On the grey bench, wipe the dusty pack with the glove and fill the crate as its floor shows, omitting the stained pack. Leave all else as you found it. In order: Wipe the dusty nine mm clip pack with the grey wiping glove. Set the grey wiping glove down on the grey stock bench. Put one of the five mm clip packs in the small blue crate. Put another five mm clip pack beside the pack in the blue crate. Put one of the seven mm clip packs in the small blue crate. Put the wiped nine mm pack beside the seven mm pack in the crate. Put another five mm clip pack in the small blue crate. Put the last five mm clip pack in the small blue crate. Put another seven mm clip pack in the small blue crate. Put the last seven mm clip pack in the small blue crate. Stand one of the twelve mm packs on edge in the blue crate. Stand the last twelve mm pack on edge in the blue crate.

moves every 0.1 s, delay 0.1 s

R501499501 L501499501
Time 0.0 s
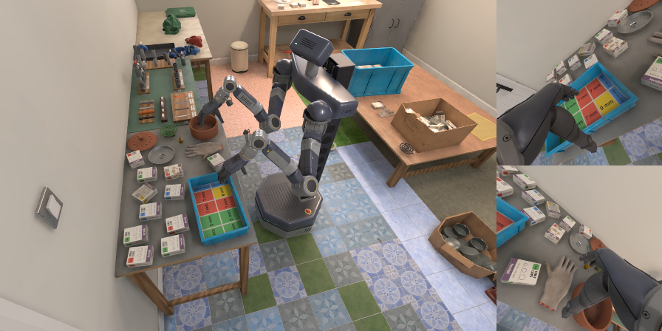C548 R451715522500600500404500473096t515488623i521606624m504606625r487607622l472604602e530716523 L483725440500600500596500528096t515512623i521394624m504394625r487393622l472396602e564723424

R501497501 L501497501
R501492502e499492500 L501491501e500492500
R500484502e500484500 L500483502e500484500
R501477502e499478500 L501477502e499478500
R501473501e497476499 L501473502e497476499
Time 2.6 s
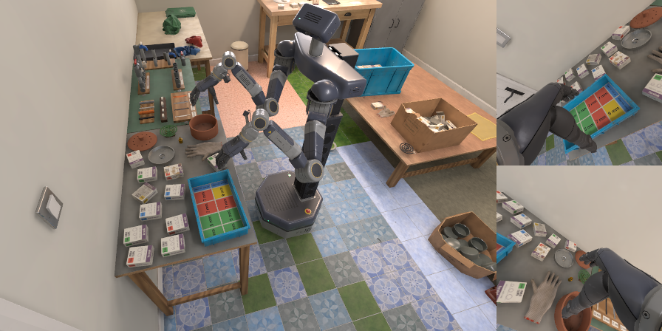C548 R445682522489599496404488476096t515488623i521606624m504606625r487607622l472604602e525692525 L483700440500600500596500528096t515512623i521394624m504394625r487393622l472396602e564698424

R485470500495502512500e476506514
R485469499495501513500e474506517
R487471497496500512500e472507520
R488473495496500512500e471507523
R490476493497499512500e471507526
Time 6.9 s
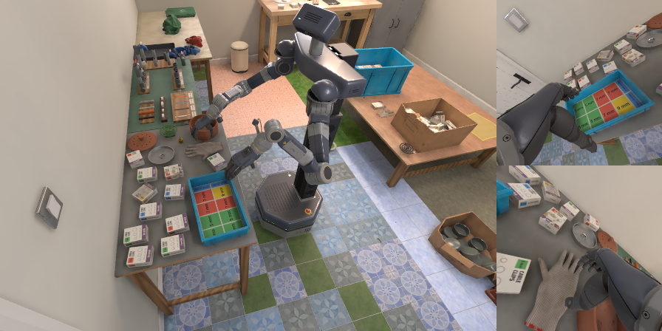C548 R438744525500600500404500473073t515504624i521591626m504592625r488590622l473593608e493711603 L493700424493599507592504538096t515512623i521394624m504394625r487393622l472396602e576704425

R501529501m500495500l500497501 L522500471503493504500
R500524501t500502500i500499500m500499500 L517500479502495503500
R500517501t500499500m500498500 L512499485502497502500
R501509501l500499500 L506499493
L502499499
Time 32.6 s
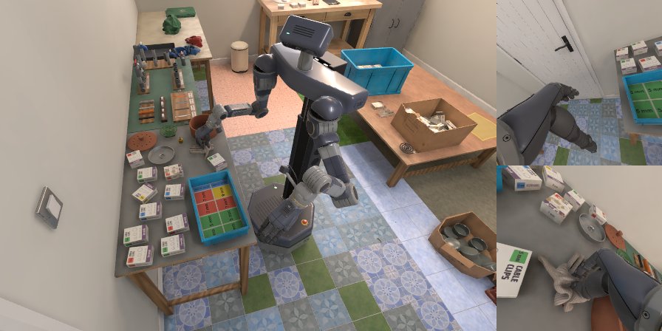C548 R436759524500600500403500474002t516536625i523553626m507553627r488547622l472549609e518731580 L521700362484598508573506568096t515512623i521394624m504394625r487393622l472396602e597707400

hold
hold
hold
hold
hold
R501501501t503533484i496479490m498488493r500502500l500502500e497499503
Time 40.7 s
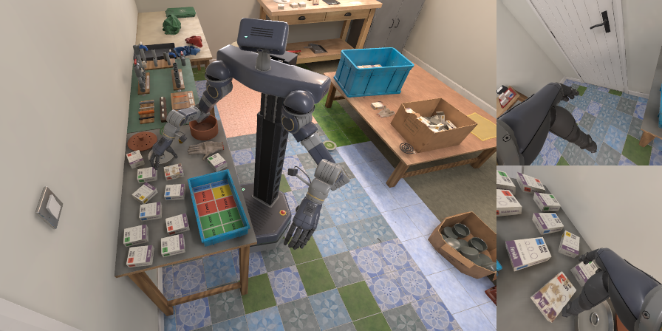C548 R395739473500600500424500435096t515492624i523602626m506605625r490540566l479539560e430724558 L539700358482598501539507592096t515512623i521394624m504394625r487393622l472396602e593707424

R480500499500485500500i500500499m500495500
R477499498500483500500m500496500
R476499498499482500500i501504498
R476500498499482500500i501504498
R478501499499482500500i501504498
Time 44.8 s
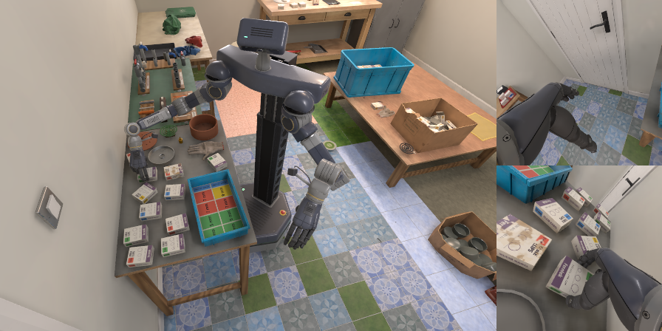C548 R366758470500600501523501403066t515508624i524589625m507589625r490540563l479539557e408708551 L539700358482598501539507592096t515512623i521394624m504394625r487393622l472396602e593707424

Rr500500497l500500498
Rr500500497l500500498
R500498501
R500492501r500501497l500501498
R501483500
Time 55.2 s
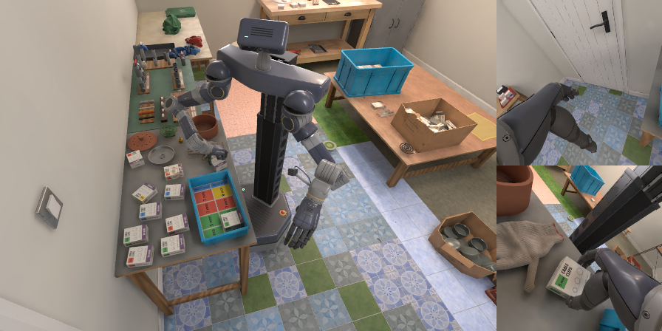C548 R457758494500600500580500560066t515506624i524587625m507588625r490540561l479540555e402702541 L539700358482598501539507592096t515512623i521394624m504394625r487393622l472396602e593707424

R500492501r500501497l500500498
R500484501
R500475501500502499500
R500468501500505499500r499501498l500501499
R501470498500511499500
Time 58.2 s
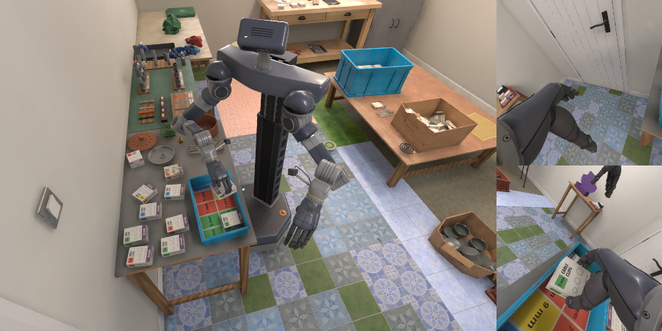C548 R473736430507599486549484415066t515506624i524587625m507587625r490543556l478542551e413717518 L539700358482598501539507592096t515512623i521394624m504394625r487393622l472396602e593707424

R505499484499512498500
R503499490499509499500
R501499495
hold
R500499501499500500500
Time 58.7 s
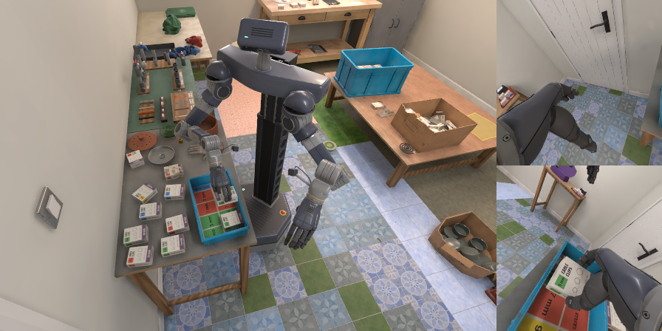C548 R475735421506598484531483407066t515506624i524587625m507587625r490543556l478542551e418720511 L539700358482598501539507592096t515512623i521394624m504394625r487393622l472396602e593707424

hold
hold
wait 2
R499500502
hold
hold
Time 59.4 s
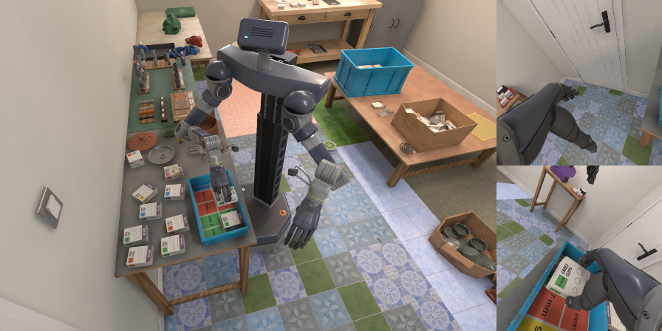C548 R475736421506598483531482407066t515506624i524587625m507587625r490543556l478542551e418720511 L539700358482598501539506592096t515512623i521394624m504394625r487393622l472396602e593707424

hold
R500509502500500501500e499501503
R501520503
R502526504
R503528503
R502527502
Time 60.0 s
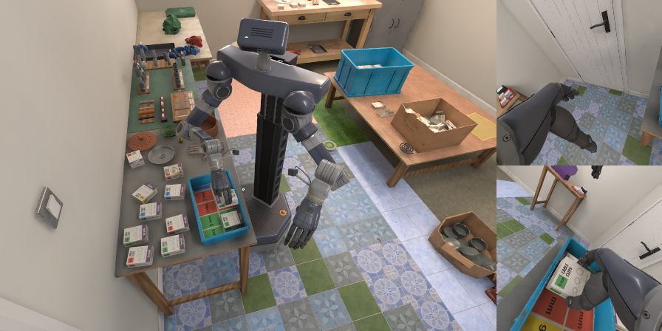C548 R475743422505598483531482407066t515506624i524587625m507587625r490543556l478542551e419722514 L539700358482598501539506592096t515512623i521394624m504394625r487393622l472396602e593707424

R501524501
R502517495
R504510489
R506504484
R506500482
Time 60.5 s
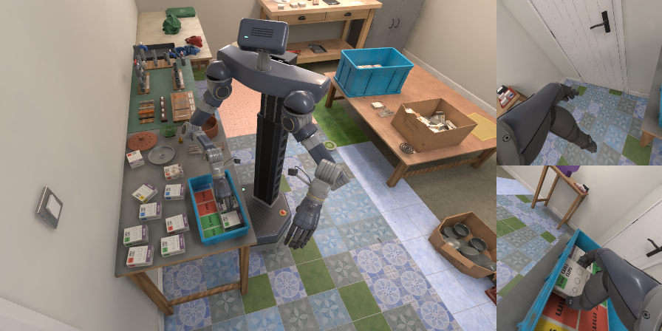C548 R477755419505598483532482407066t515506624i524587625m507587625r490543556l478542551e423726516 L539700358482598501539507592096t515512623i521394624m504394625r487393622l472396602e593707424

R506499483
R506499485500500500500
R504499492
hold
hold
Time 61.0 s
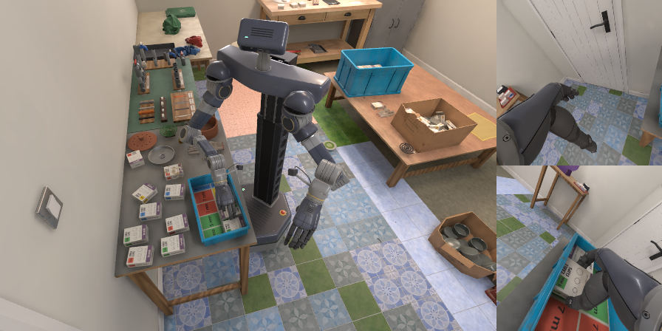C548 R480755411505599484532483407066t515506624i524587625m507587625r490543556l478542551e424723507 L539700358482598501539506592096t515512623i521394624m504394625r487393622l472396602e593707424

Rt500514500i500493500m499494500
R499500501t500505500i500498500m500498500
Rt500499500i500501500m500501500
Rt500498500i500502500m500502500
Rt500497500i500503500m500503500
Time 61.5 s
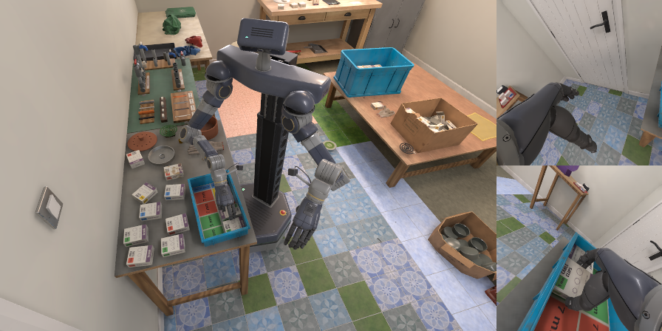C548 R479755411505598483532483407070t515504624i524588625m507588625r490543556l478542551e424723507 L539700358482598501539507592096t515512623i521394624m504394625r487393622l472396602e593707424

R500498501t500497500i500504500m500504500
R500491501t500492500i500509500m500510500r500498504l501498502e495494495
R499481501t500494500m500508500r500499504l500499503
R491473499501500501500m500505500r500498507l501498506
R481470496502500501500i500501500r500500504l500499504
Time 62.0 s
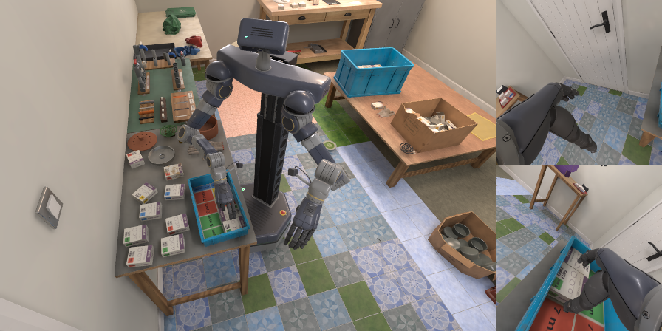C548 R479750410505599484532483407087t515496624i524598625m507598625r490542559l478541553e422721505 L539700358482598501539506592096t515512623i521394624m504394625r487393622l472396602e593707424

R466478492503499501500r500500503
R454487489503499501500r500500502l500500502
R447493487504500501500r500500502
R446496487504500501500r500500502e483481498
R447499487504500501500l501500501e485481497
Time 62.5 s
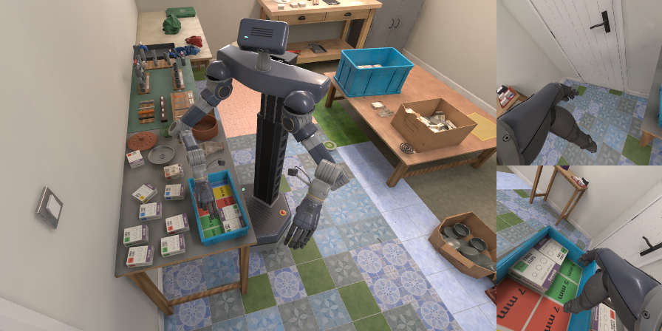C548 R456741405503599490533490406088t515495624i524598625m507599625r490541564l478539558e413712503 L539700358482598501539507592096t515512623i521394624m504394625r487393622l472396602e593707424

R448501487504500502500r500499501
R449503487503500502500r500499501l500500501
R451507488503500501500
R456514490503500501500
R463519491503500502500
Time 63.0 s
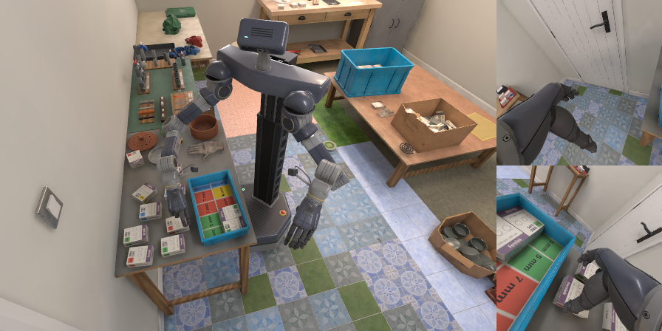C548 R428744398501600497533497406088t515495624i524598625m507599625r490540566l478539559e408704500 L539700358482598501539507592096t515512623i521394624m504394625r487393622l472396602e594707424

R477520495
R489518498501500501500
R496511501
R499503501
hold
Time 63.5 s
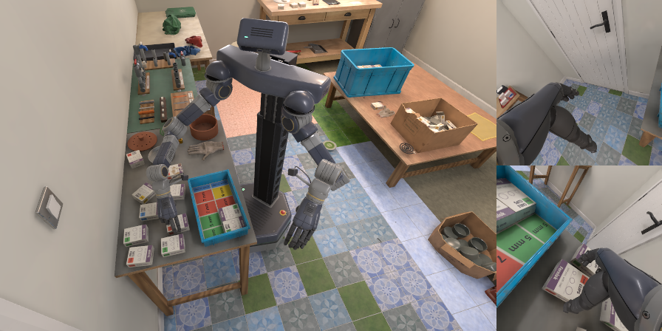C548 R419752396500600500533501406088t515495624i524598625m507599625r490540566l478539559e409704497 L539700358482598501539507592096t515512623i521394624m504394625r487393622l472396602e594707424

hold
R500506502500501500500t500505500i500496500m500496500
R501512502500502500500t500506500i500495500m500495500e501502501
R501513502t500505500i500495500m500495500
R499509502t500505500i500495500m500495500
R500505502t500505500i500495500m500495500
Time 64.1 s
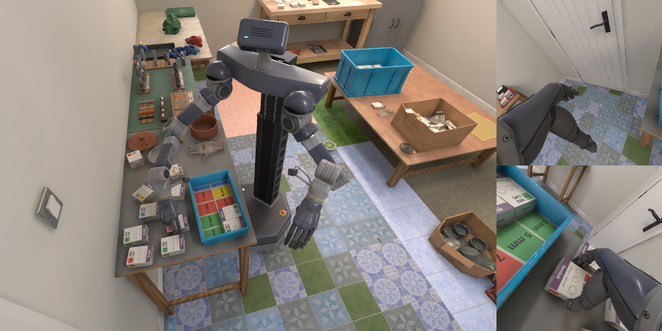C548 R420756396500600501532501405078t515501624i524593625m507594625r490540566l478539559e410705498 L539700358482598501539507592096t515512623i521394624m504394625r487393622l472396602e594707424

Rt500505500i500495500m500495500
Rt500505500i500495500m500495500
Rt500501500i500499500m500499500
Rt500508500i500497500m500497499r500500499l501500499
Rt500516500i499494500m500494499r500500497l501500497
Rt501520499i499491500m500492499
Rt501518499r500500497
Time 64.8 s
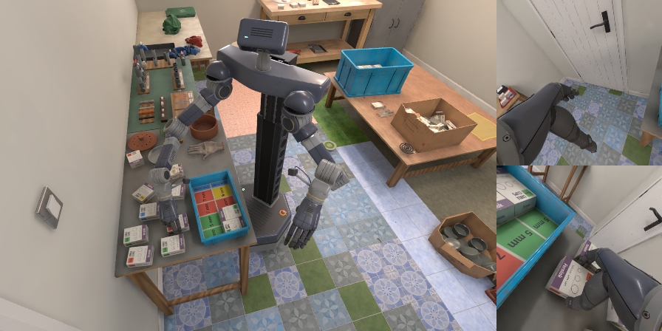C548 R420758396500600501532501405068t515506624i524589625m507589625r490540565l479539558e410705498 L539700358482598501539507592096t515512623i521394624m504394625r487393622l472396602e594707424

Rt501518499i499489500m500490499r500500497l501500498
Rl501501498
Rr500500497l500500498
Rl500500498
R500495501t501518499r500501497l500500498
R500489501
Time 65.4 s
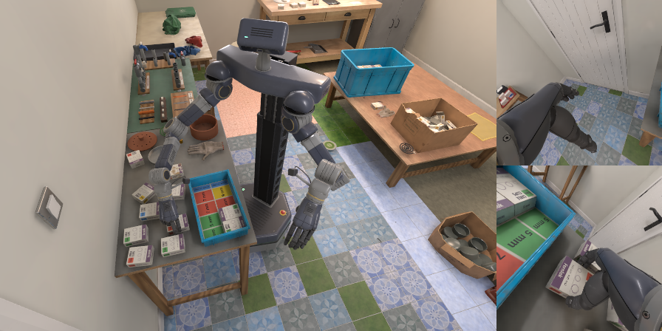C548 R420758396500600501532501405066t515507624i523588625m507588625r490540560l479540554e410705498 L539700358482598501539507592096t515512623i521394624m504394625r487393622l472396602e594707424

R499479501
R499470502i500490500r500501498l500501499
R504463505499500499500
R512460510498500499500e490491507
R522466517497500499500m499491499r499501499l500501499e491497513
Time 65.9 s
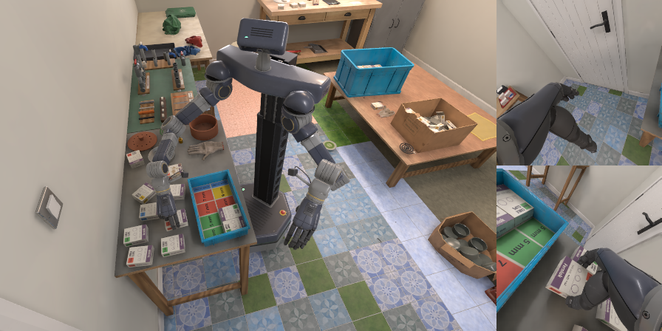C548 R420746397500600500532500405066t515507624i524588625m507588625r490542557l479541552e408702498 L539700358482598501539506592096t515512623i521394624m504394625r487393622l472396602e594707424

R533479525496500498500e496507519
R539490529496500498500e500514522
R541497530497500498500e504517520
R542499530497500498500e506518518
R542499530496500499500e508518517
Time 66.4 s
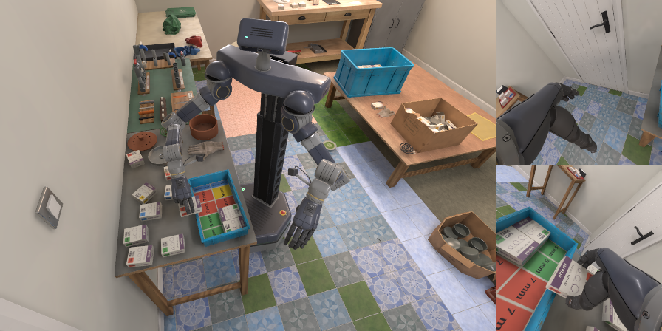C548 R438736409502600493531493405066t515507624i524588625m506588625r490542556l478542551e406706509 L539700358482598501539507592096t515512623i521394624m504394625r487393622l472396602e594707424

R542500530496499499500
R542500530497499498500
R539499528497500498500
R535499526497500499500
R529499521498500499500e511511508
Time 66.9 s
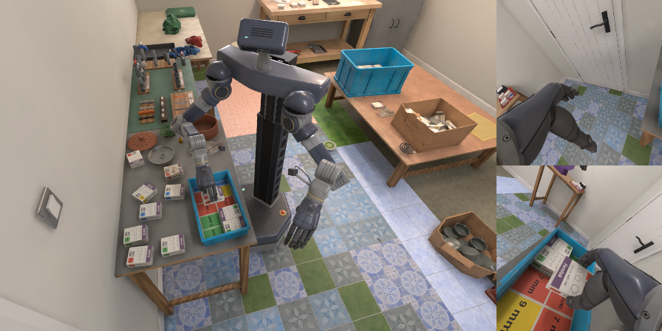C548 R461735423505599486531485406066t515507624i524588625m506588625r490542556l478542551e413717518 L539700358482598501539506592096t515512623i521394624m504394625r487393622l472396602e594707424

R522499516498500499500e508507505
R513500511
hold
hold
hold
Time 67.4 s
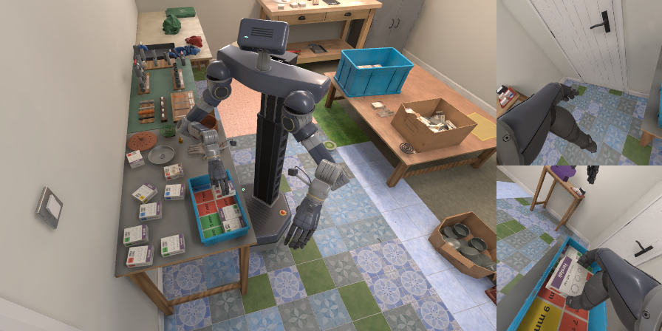C548 R471735430506598483531482407066t515507624i524588625m506588625r490542556l478542551e417722521 L539700358482598501539506592096t515512623i521394624m504394625r487393622l472396602e593707424

R502507502
R504516503501499500500
R505522504
R505524504
R504524504
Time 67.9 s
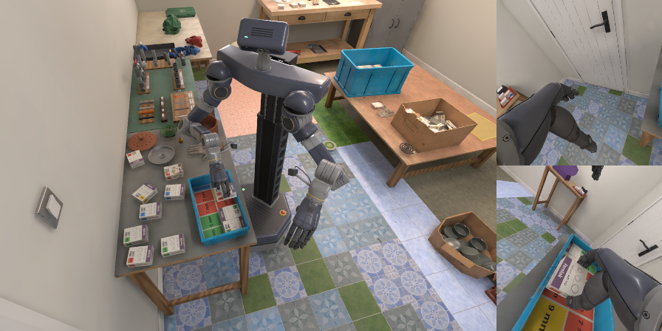C548 R473742431505599484531483407066t515507624i524588625m506588625r490542556l478542551e419724523 L539700358482598501539506592096t515512623i521394624m504394625r487393622l472396602e593707424

R504522503
R503521502
R504520501
R505513496
R506506492
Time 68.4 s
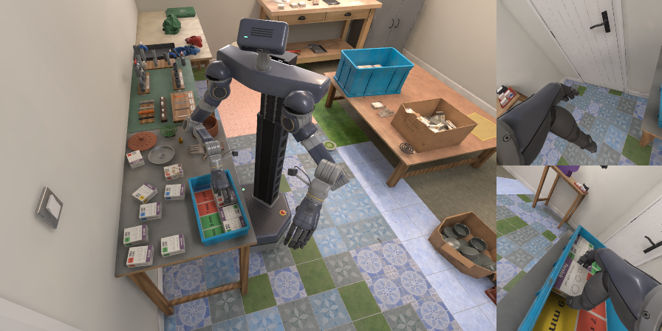C548 R473754431505598484531483406066t514507624i523588625m506588625r490542556l478542551e423727529 L539700358482598501539506592096t515512623i521394624m504394625r487393622l472396602e593707424

hold
R504500499
Rt503520499i500493500m501493500r500501500
hold
Rt502515500i500495500m501495500
Rt501505500i500498500m500498499r500499500
R503501500t500499500i500501500m499501500
Rt500498500i500503500m499502500
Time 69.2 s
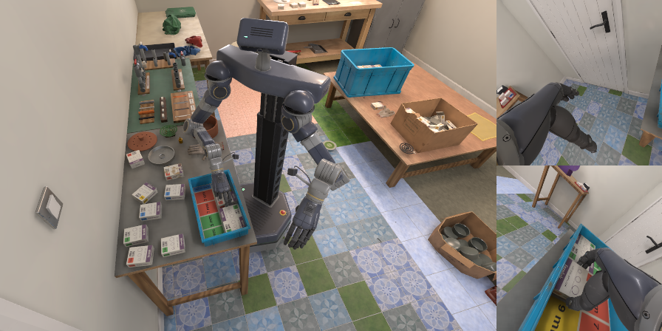C548 R474755428505599484531483406068t514503624i523586625m506587625r490542556l478542551e424727526 L539700358482598501539507592096t515512623i521394624m504394625r487393622l472396602e593707424

Rt500498500i501505500m500504500
R502501501t500498500i501506500m500505500
R502500501t501493500i501514500m501513500r500500503l500498504
R502492501t501493500i502516499m501514500r500499504l500499503
R501482500t501497500i503517498m501514499r500499507l501498506
R494471500500498501500i501505499m501504499l501500503
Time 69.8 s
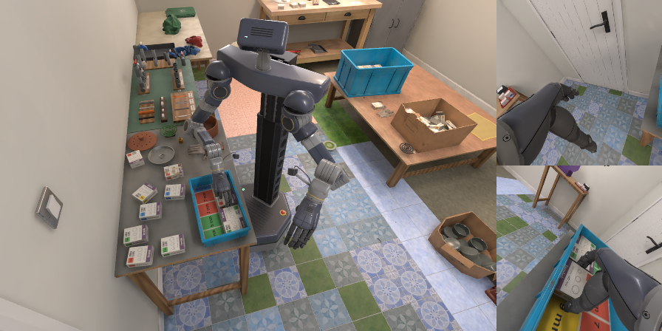C548 R475754429506598484531483407087t514495624i523596626m506597625r490541559l478540554e424727526 L539700359482598501539507592096t515512623i521394624m504394625r487393622l472396602e593707424

R486466502500495502500i500498500m500498500r500499504l500500503
R470471504500492503500i499496501m500496501r500500502l500500502
R456480506500491504500r500500502l500499503e467472510
R448488506499491504500r500500502l501499502e470472518
R446493506499491504500i500499500
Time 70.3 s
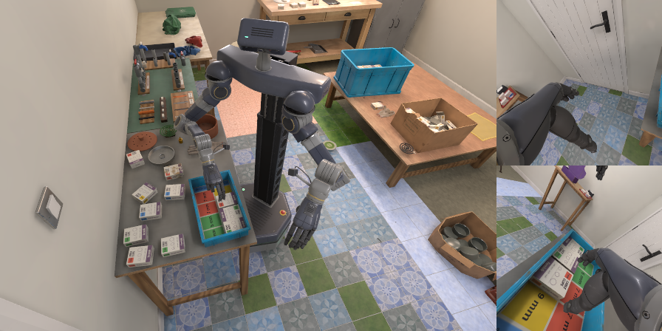C548 R463740429503599484542484410088t515496624i524599625m506599625r490540565l478539559e412718525 L539700358482598501539507592096t515512623i521394624m504394625r487393622l472396602e593707424

R446496506500492504500
R446498506500492504500
R447500505500492504500
R447500506500492504500
R447500506500492504500
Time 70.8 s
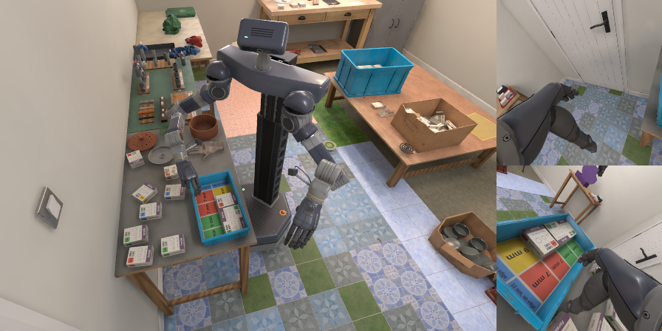C548 R433738433498599484556488418088t515495624i524598625m506598625r490540566l479539560e404707535 L539700358482598501539507592096t515512623i521394624m504394625r487393622l472396602e594707424

R447500506500492504500e493488502
R447500506500492504500e492487498
R447501506499492504500e492488495
R448503505499492504500e493489491
R449505505500491504500e493488487
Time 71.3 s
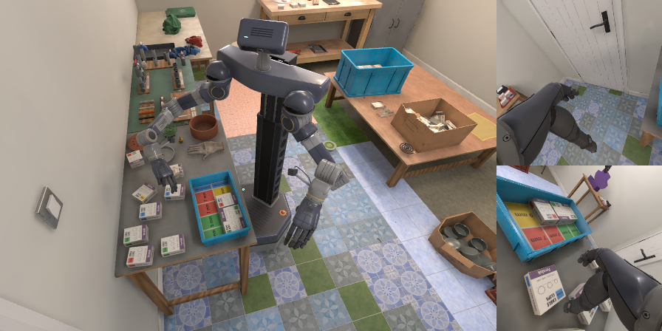C548 R403738436494598483568491428088t515495624i524598625m506598625r490540566l479539560e400701536 L539700358482598501539507592096t515512623i521394624m504394625r487393622l472396602e593708424

R451508506500491504500e494489484
R454512505500491505500e495490482
R460519505500491505500e497493480
R467524504499492505500e498496479
R479524503500494504500
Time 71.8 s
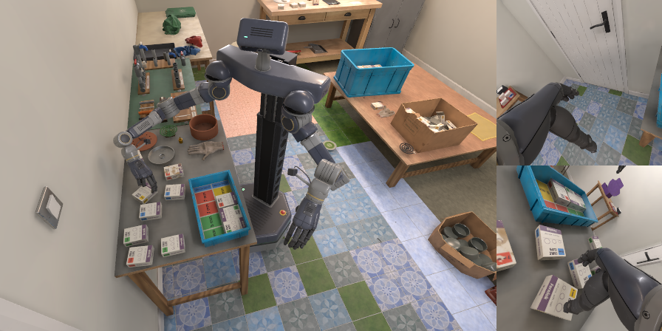C548 R378745439490598481580497440088t515495624i524598625m506598625r490540566l479539560e397696528 L539700358482598501539507592096t515512623i521394624m504394625r487393622l472396602e593707424

R491520502500496503500
R498511502
hold
hold
hold
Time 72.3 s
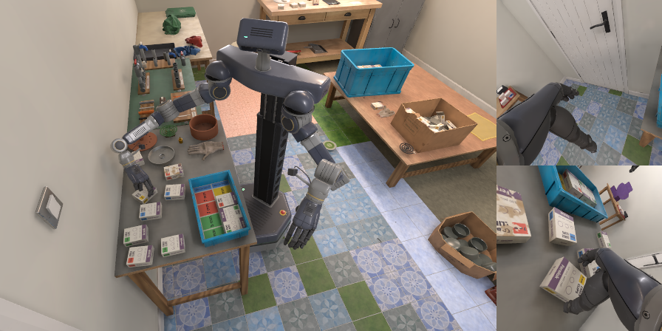C548 R372753439487597480584500446088t515495624i524598625m506598625r490540566l479539560e397696523 L539700358482598501539507592096t515512623i521394624m504394625r487393622l472396602e594707424

hold
hold
R501499500
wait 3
R501506501t500507500i500494500m500495500
R500511501
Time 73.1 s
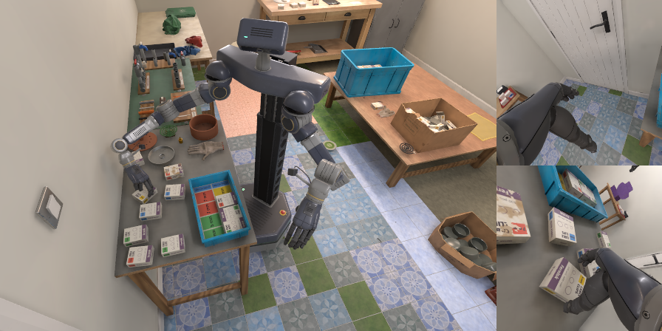C548 R372753439487597480584500445088t515495624i524598625m506598625r490540566l479539560e397696523 L539700358482598501539507592096t515512623i521394624m504394625r487393622l472396602e594707424

R500512501t500506500i500494500m500495500
R501509501t500506500i500494500m500495500
R501505501499499500500t500506500i500494500m500495500
Rt500501500i500494500m500495500
Ri500499500m500495500
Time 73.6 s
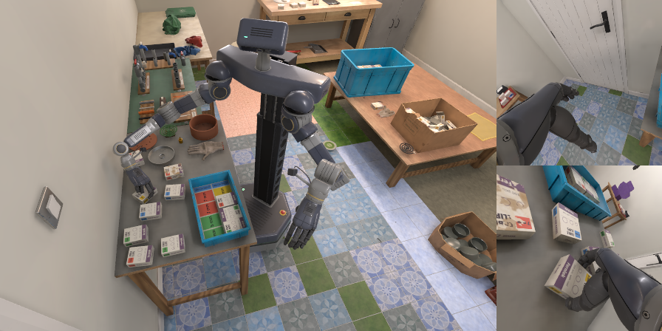C548 R372758439487597479584500446070t515504624i524589625m506590625r490540566l479539560e398698522 L539700358482598501539507592096t515512623i521394624m504394625r487393622l472396602e594707424

Rt501505501i500497501m500499500
Rt501514500i500495500m500498499r500500498l500500498
Rt501521499i499492500m500495499r500500497
Rt501520499i499490500m500492499l501500497
Rt501519499i499488500m500491499r500500497
Rr500500497l501501497
